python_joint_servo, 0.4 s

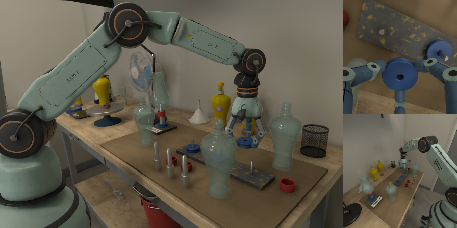R joints 29 39 70 5 65 -114, 528 -291 105, 1 1 -100, 11 99 1, 47, tips 0 -31 146, 28 16 146, -27 16 146. Torso joints 288. Base. Camera -73 -681 419, 59 75 -29, 77 -63 -7
arm.servo_j([0.507, 0.686, 1.219, 0.079, 1.130, -1.994])
arm.gripper.move(0.047)
arm.move_thumb(0.000, -0.031, 0.146)
arm.move_index(0.028, 0.016, 0.146)
arm.move_middle(-0.027, 0.016, 0.146)
torso.move(0.288)
base.move(0.000, 0.000, 0.000)

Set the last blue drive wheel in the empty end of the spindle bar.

arm.servo_j([0.615, 0.641, 1.239, 0.083, 1.170, -2.205])
arm.gripper.move(0.032)
arm.move_thumb(0.000, -0.012, 0.139)
arm.move_index(0.004, 0.002, 0.134)
arm.move_middle(-0.003, 0.002, 0.135)
